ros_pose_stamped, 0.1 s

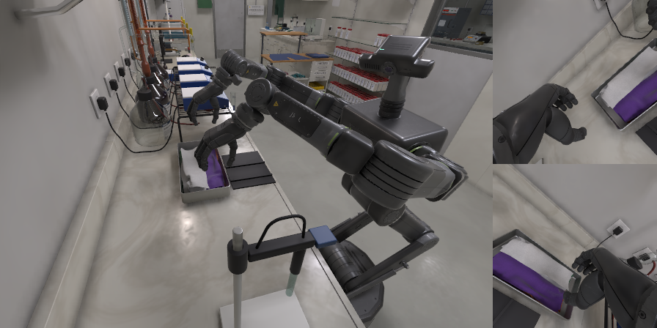R 604 -244 179, 6 0 -100, 100 6 6, 51, tips 15 14 124, 21 80 125, 4 80 125, -13 81 122, -28 83 109. L 602 22 174, 7 -1 -100, -99 14 -7, 50, tips 15 -14 124, 21 -80 126, 4 -80 125, -13 -80 121, -27 -82 109. Base. Camera 675 561 547, -23 -79 -57, -96 26 2
right_pose: {position: {x: 0.6040, y: -0.2443, z: 0.1787}, orientation: {x: 0.686, y: 0.727, z: 0.023, w: 0.021}}
right_gripper: {position: 0.0513}
right_thumb: {thumb_x: 0.0147, thumb_y: 0.0139, thumb_z: 0.1241}
right_index: {index_x: 0.0214, index_y: 0.0802, index_z: 0.1251}
right_middle: {middle_x: 0.0037, middle_y: 0.0804, middle_z: 0.1250}
right_ring: {ring_x: -0.0128, ring_y: 0.0806, ring_z: 0.1219}
right_little: {little_x: -0.0279, little_y: 0.0828, little_z: 0.1095}
left_pose: {position: {x: 0.6023, y: 0.0224, z: 0.1740}, orientation: {x: -0.653, y: 0.756, z: -0.026, w: 0.023}}
left_gripper: {position: 0.0505}
left_thumb: {thumb_x: 0.0147, thumb_y: -0.0143, thumb_z: 0.1244}
left_index: {index_x: 0.0210, index_y: -0.0797, index_z: 0.1255}
left_middle: {middle_x: 0.0038, middle_y: -0.0797, middle_z: 0.1255}
left_ring: {ring_x: -0.0127, ring_y: -0.0801, ring_z: 0.1214}
left_little: {little_x: -0.0275, little_y: -0.0824, little_z: 0.1091}
base: {forward: 0.0000, left: 0.0000, turn_left: 0.000}

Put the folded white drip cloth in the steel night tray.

right_pose: {position: {x: 0.5823, y: -0.2303, z: 0.1884}, orientation: {x: 0.683, y: 0.730, z: 0.022, w: 0.020}}
right_gripper: {position: 0.0589}
right_thumb: {thumb_x: 0.0147, thumb_y: 0.0089, thumb_z: 0.1241}
right_index: {index_x: 0.0214, index_y: 0.0842, index_z: 0.1251}
right_middle: {middle_x: 0.0037, middle_y: 0.0843, middle_z: 0.1250}
right_ring: {ring_x: -0.0128, ring_y: 0.0837, ring_z: 0.1219}
right_little: {little_x: -0.0279, little_y: 0.0868, little_z: 0.1095}
left_pose: {position: {x: 0.5798, y: 0.0414, z: 0.1830}, orientation: {x: -0.657, y: 0.753, z: -0.025, w: 0.023}}
left_gripper: {position: 0.0573}
left_thumb: {thumb_x: 0.0148, thumb_y: -0.0105, thumb_z: 0.1244}
left_index: {index_x: 0.0210, index_y: -0.0824, index_z: 0.1255}
left_middle: {middle_x: 0.0038, middle_y: -0.0837, middle_z: 0.1255}
left_ring: {ring_x: -0.0127, ring_y: -0.0841, ring_z: 0.1214}
left_little: {little_x: -0.0276, little_y: -0.0851, little_z: 0.1090}
base: {forward: -0.0001, left: 0.0000, turn_left: 0.000}
